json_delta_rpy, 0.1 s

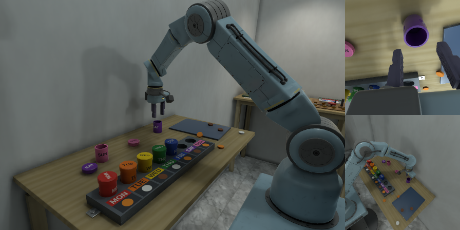R 625 -94 86, 0 -1 -100, 0 -100 1, 46. Base. Camera 73 586 343, 54 -79 -28, -82 -57 3

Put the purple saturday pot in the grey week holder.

{"arm": {"position": {"x": 2.3, "y": -1.1, "z": -8.1}}}
